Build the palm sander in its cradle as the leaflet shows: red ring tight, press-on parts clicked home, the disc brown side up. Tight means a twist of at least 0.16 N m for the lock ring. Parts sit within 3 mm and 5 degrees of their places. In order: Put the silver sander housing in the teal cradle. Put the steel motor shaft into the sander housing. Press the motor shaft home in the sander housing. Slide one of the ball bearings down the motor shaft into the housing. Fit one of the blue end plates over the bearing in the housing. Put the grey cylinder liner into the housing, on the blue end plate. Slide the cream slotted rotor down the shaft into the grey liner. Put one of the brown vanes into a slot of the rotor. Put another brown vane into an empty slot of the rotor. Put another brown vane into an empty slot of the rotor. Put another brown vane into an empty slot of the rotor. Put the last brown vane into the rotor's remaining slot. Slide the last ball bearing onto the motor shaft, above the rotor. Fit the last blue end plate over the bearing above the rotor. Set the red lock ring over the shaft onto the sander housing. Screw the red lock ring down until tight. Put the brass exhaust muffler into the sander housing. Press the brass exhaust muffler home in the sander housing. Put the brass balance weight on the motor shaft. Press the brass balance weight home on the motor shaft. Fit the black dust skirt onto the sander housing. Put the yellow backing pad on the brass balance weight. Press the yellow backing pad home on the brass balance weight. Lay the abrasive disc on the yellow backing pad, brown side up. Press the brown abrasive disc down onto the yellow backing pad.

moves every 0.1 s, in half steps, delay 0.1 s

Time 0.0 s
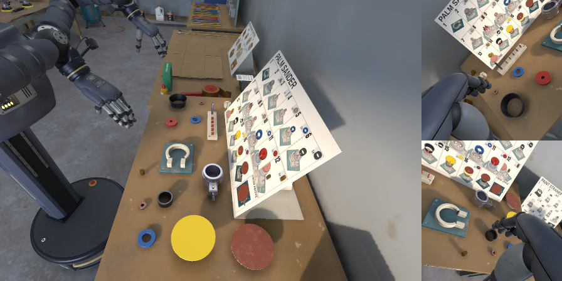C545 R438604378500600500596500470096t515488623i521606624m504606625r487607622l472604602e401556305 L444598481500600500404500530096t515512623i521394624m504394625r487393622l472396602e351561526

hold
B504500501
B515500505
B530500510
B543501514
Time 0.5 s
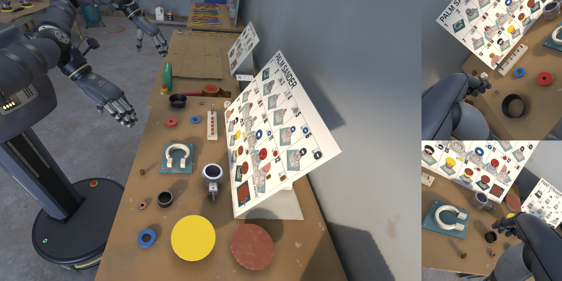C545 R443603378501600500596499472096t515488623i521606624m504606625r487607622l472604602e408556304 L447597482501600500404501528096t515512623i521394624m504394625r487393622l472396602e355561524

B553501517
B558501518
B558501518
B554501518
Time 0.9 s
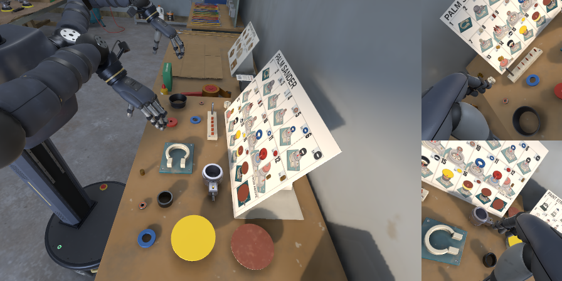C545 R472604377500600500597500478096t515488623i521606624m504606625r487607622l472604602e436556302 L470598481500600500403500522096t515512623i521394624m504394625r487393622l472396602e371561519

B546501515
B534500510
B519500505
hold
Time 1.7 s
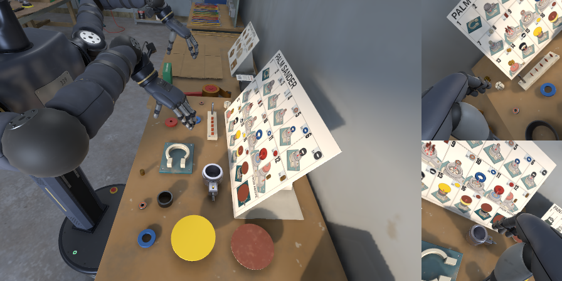C545 R484604378500600500598500480096t515488623i521606624m504606625r487607622l472604602e454556302 L479597481500600500402500520096t515512623i521394624m504394625r487393622l472396602e382561516

hold
hold
hold
hold
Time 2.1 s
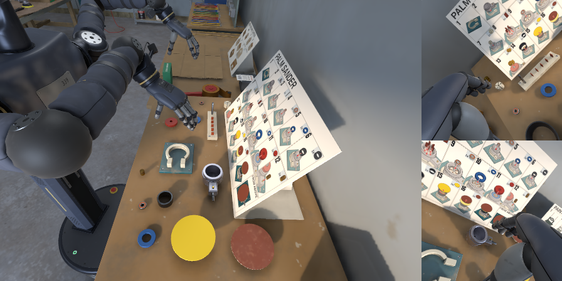C545 R484604378500600500598500480096t515488623i521606624m504606625r487607622l472604602e454556302 L479597481500600500402500520096t515512623i521394624m504394625r487393622l472396602e382561516

Li501500500r500507501l500501501
Li502500500m501500500r500533498l502518507
Lm502500500r502562474l505549500
Li502500500r502556453l507563474
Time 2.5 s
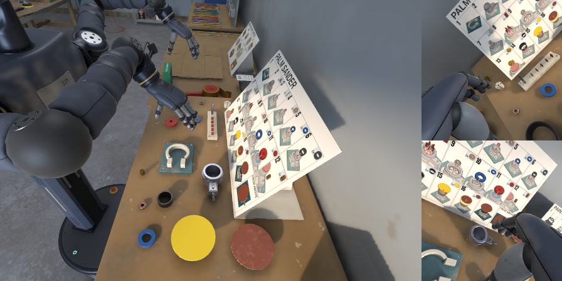C545 R484604378500600500598500480096t515488623i521606624m504606625r487607622l472604602e454556302 L479598481500600500402500520096t515512623i523395624m505394625r487428618l474416609e382561516

Lr503532451l505545454
Ll503517458
Lr500501490l500501479
Ll501500496
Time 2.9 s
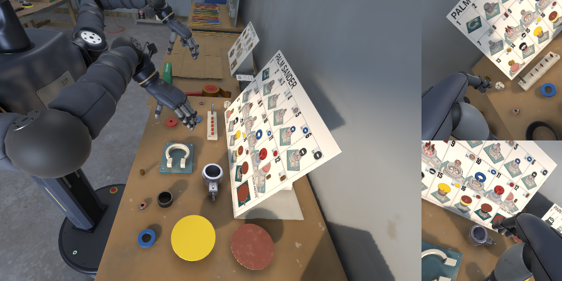C545 R484604378500600500598500480096t515488623i521606624m504606625r487607622l472604602e454556302 L479598481500600500402500520096t515512623i524395624m506394625r490460570l478462561e382561516

R500492498 L500492498t500495501i500505501m500505500r500499496l501500498
R500478498 L499476496500502500500
R503470481500496500500 L505472481500512500500t500496501l500499498
R512478451500486500500 L516486451500528500500
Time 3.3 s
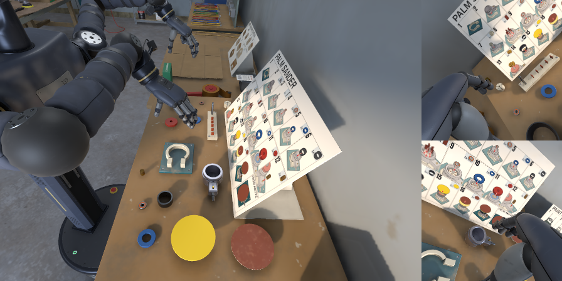C545 R484600376500600500598500481096t515488623i521606624m504606625r487607622l472604602e453554300 L479594480500600500403500523093t515508624i524400625m506398625r490459566l479461560e384561517

R521494419500478500500 L527510418500544500500
R527516396500472500500 L534530397500556500500
R529528384500470500500 L536542387500562500500
R529532382500470500500 L536546385500564500500
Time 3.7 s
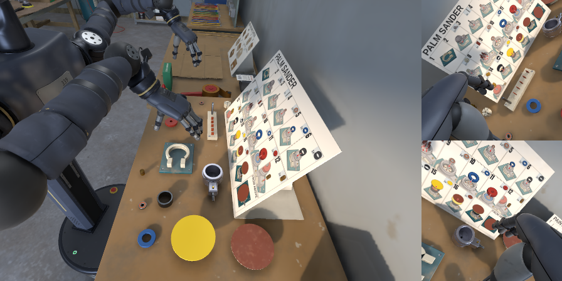C545 R489602356500600500600500501096t515488623i521606624m504606625r487607622l472604602e442562278 L486599459500600500419500559093t515507624i524400625m506399625r490459566l479461560e405569520

R527530384500468500500 L536546387500564500500
R527530384500468500500 L536546389500564500500
R527530382500470500500 L536546387500564500500
R529532382500470500500 L536544385498564500500e636582427
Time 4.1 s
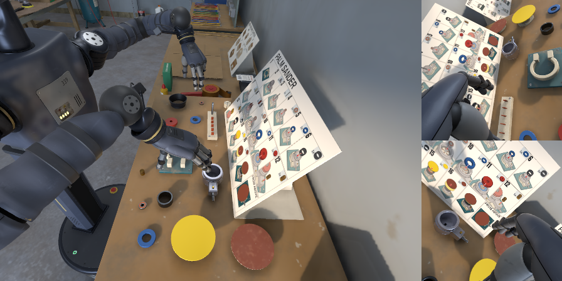C545 R495609331500600500597500524096t515488623i521606624m504606625r487607622l472604602e425572259 L494609435500600501456499590093t515507624i524400625m506399625r490459566l479461560e437590513

R529530382500468500500 L536544385498564500500
R527530384500468500500e446526470 L536544387500564498500
R521524409500476498500e463506482 L534546387500564498500
R511512456e480496491 L534546387500564498500
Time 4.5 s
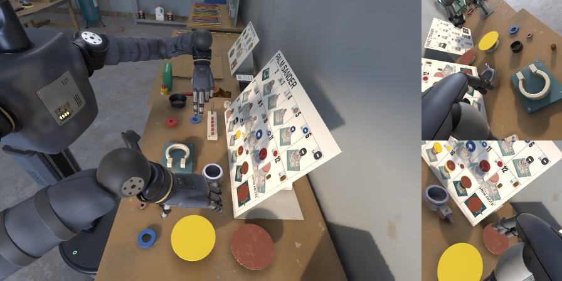C545 R501615307500600500590500544096t515488623i521606624m504606625r487607622l472604602e413577253 L502619410500600500503500600093t515507624i524400625m506399625r490459566l479461560e462602492

Re496496499 L527538408500552498500
R498498502 L512518453500526498500
hold
hold
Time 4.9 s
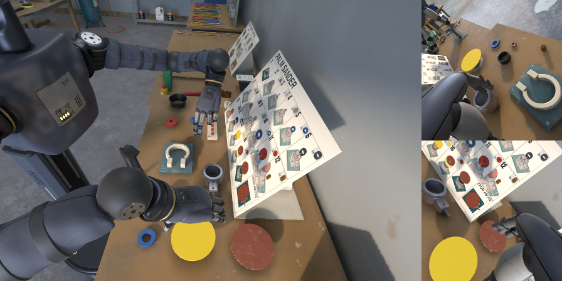C545 R501616306500600500589500545096t515488623i521606624m504606625r487607622l472604602e412577253 L505624398500600501527499596093t515507624i524400625m506399625r490459566l479461560e471605478

hold
hold
hold
R502502500 L502500500
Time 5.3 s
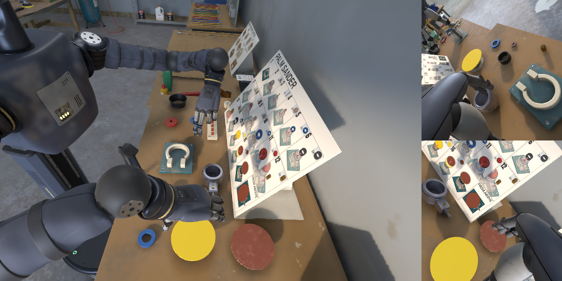C545 R501616306500600500589500545096t515488623i521606624m504606625r487607622l472604602e412577253 L505624398501600500526500597093t515507624i524400625m506399625r490459566l479461560e471605478

L502500500
hold
hold
L500484500
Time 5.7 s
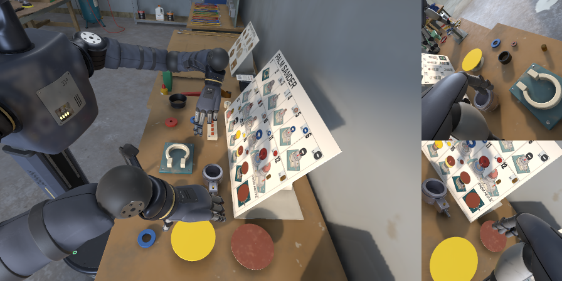C545 R502616306500600500589500545096t515488623i521606624m504606625r487607622l472604602e413577253 L505624398501600500526500597093t515507624i524400625m506399625r490459566l479461560e471605478

L500470498500496500500
L502470489500482500500
L507482479500468502500
L510500472500454500500
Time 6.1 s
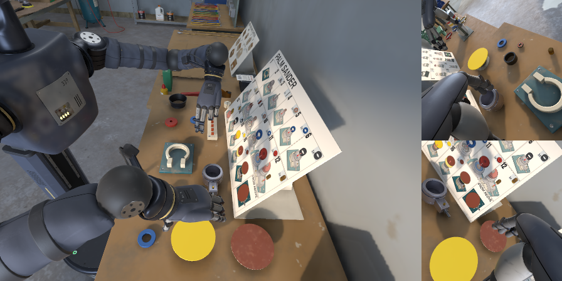C545 R501616306500600500589500545096t515488623i521606624m504606625r487607622l472604602e413577253 L507619395500600500509500600093t515507624i524400625m506399625r490459566l479461560e472603478

L511516466500444500500
L510522464498440500500
L510524464498440500500
L510524464500442500500
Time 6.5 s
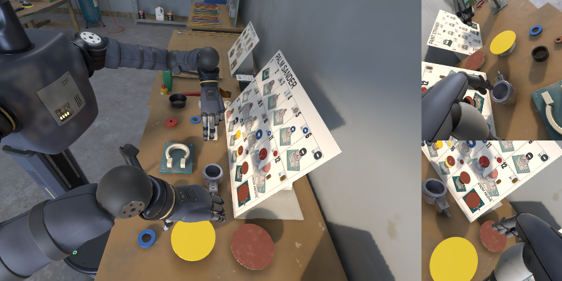C545 R501616306500600500589500545096t515488623i521606624m504606625r487607622l472604602e413577253 L509623387499600500465500594093t515507624i524400625m506399625r490459566l479461560e472605477

L510524462500442500500
L512522464500440498500
L510524464500440498500
L510524464500440500500
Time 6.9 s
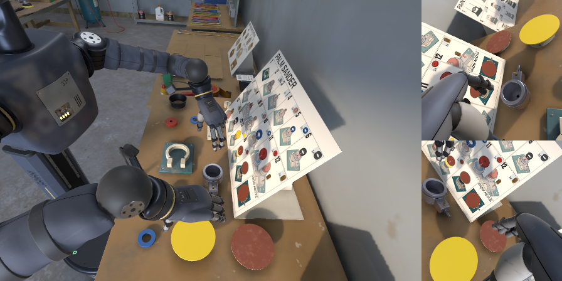C545 R502616306500600500589500545096t515488623i521606624m504606625r487607622l472604602e413577253 L511629379500600500429500570093t515507624i524400625m506399625r490459566l479461560e474607471

L510522464500438500500
L512522464500438500500
L512524462500440500500
L510524462500442500500
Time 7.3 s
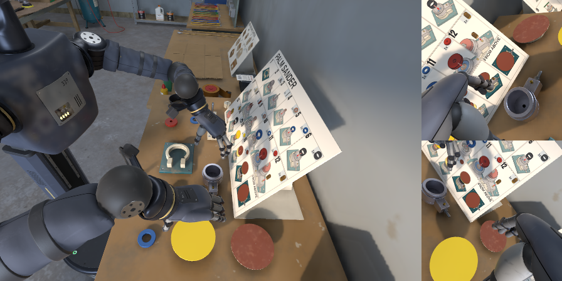C545 R502616306500600500589500545096t515488623i521606624m504606625r487607622l472604602e413577253 L514633372499600499407500536093t515507624i524400625m506399625r490459566l479461560e478611457

L511522466502442500500e512504425
L509526470502450500500
L508528474500460500500
L504532487500476500500
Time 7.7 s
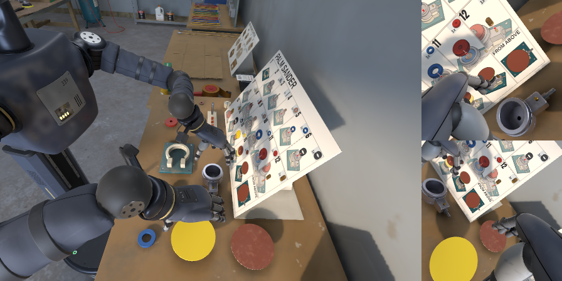C545 R501616306500600500589500545096t515488623i521606624m504606625r487607622l472604602e413577253 L516639365499600500400499500093t515507624i524400625m506399625r490459566l479461560e479613443

L501528496
L498518500
L498506502500500500500
hold
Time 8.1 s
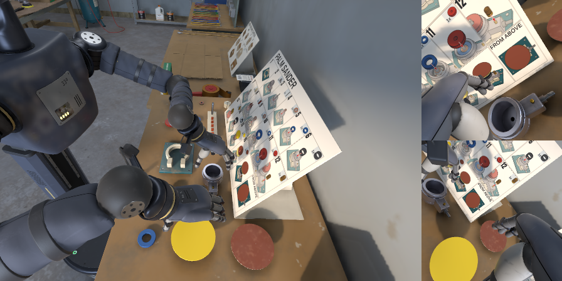C545 R502616306500600500589500545096t515488623i521606624m504606625r487607622l472604602e413577253 L516643365499600500400499496093t515507624i524400625m506399625r490459566l479461560e478615442

L500500500
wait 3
L498498500
hold
hold
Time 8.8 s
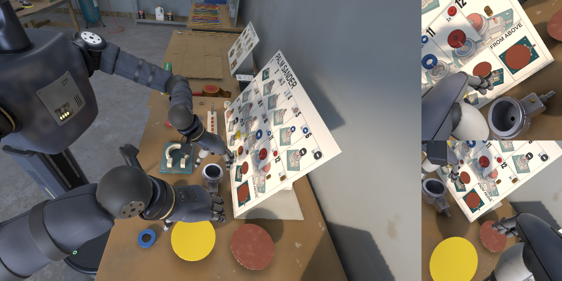C545 R501616306500600500589500545096t515488623i521606624m504606625r487607622l472604602e413577253 L516642365499600500400499496093t515507624i524400625m506399625r490459566l479461560e478615442

hold
L502514500
L504530497
L502544498
L500548500
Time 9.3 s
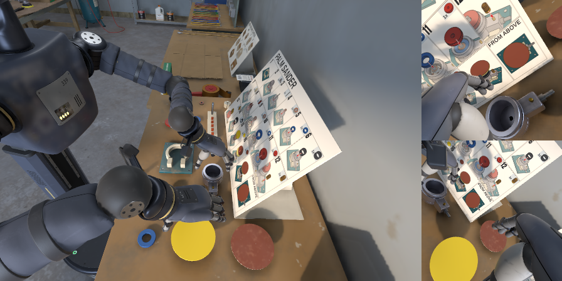C545 R501616306500600500589500545096t515488623i521606624m504606625r487607622l472604602e413577253 L516647365499600500400499496093t515507624i524400625m506399625r490459566l479461560e477617442

L498542500
L500530500
L500514500
L500504500
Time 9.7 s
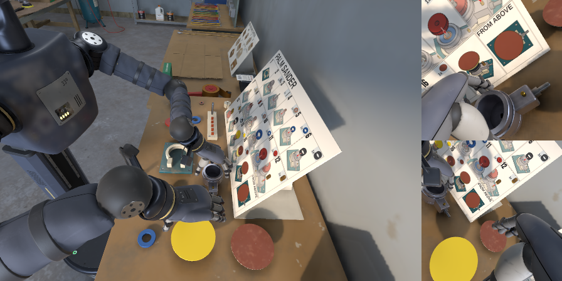C545 R502616306500600500589500545096t515488623i521606624m504606625r487607622l472604602e413577253 L516655365499600500400499496093t515507624i524400625m506399625r490459566l479461560e476620442

hold
hold
Lt500495500i500505500m500505500
hold
Lt500495500i500505500m500505500
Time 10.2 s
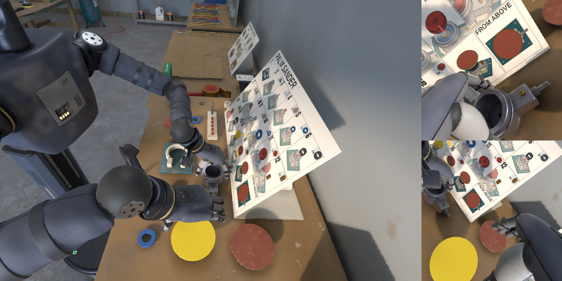C545 R502616306500600500589500545096t515488623i521606624m504606625r487607622l472604602e413577253 L516655364499600500400499496085t515503624i524404626m506402625r490459566l479461560e475620442

Lt500495500i500505500m500505500
Lt500495500i500505500m500505500
Lt500495500i500505500m500505500
Lt500495500i500505500m501505500
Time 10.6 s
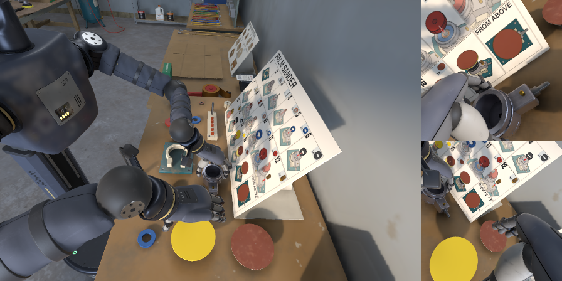C545 R502616306500600500589500545096t515488623i521606624m504606625r487607622l472604602e413577253 L516655364499600500400499496073t515497624i524410625m506409625r490459566l479461560e475620442

Lt500495500i500505500m501505500
Lt500495500i500505500m500505500
Lt500501500i500499500m500505500
Lt500499500i500501500m499500500
Lt500483499i499508500m500507499r500500499l500500499
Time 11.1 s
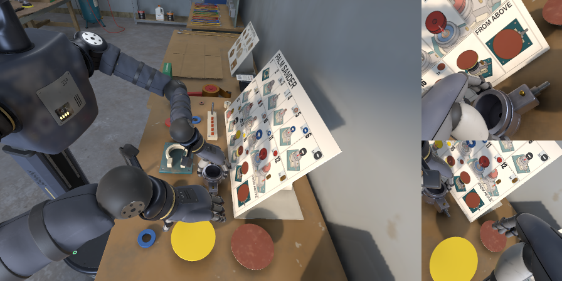C545 R502616306500600500589500545096t515488623i521606624m504606625r487607622l472604602e413577253 L516655364499600500400499496068t515496624i524412625m506413625r490459566l479461560e476620442

Lt502466495i499517499m500514497r500500497l500500497
Lt503455490i498523497m500521495l501500497
L500490500i498523498m500521496r500500497
L500472500t503457490i498525497m499524495r500500497l501499498e508482501
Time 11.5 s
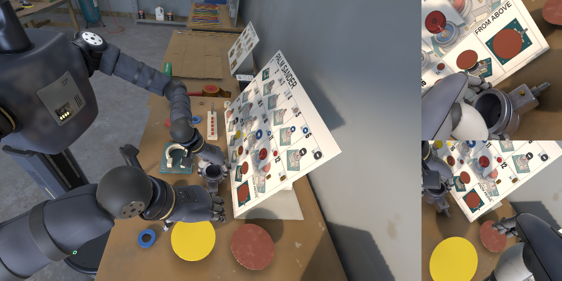C545 R502616306500600500589500545096t515488623i521606624m504606625r487607622l472604602e413577253 L516655365499600500400499496062t515491624i524414625m506413625r490460563l479461557e476620442

L491448506i498525497l501499498
L479430518r500500497l500500498
L453436536t503457489r500500497l500500498
L423462560500502500500
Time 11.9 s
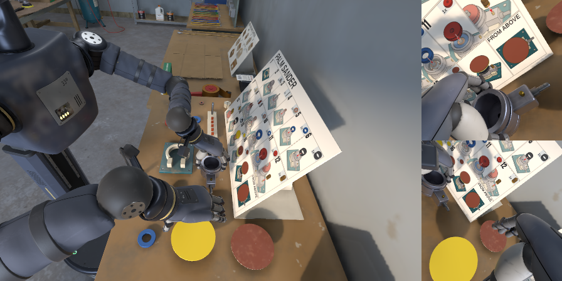C545 R502616306500600500589500545096t515488623i521606624m504606625r487607622l472604602e413577253 L509642370500600500400500496062t515491624i524414625m506414625r490460559l479460554e477616445

L401484577500502500500r500499497l500499498e486506573
L396492582500502500500e494476584
L403496577e501450581
L416500567502502502500r500499499l500499499e503440568
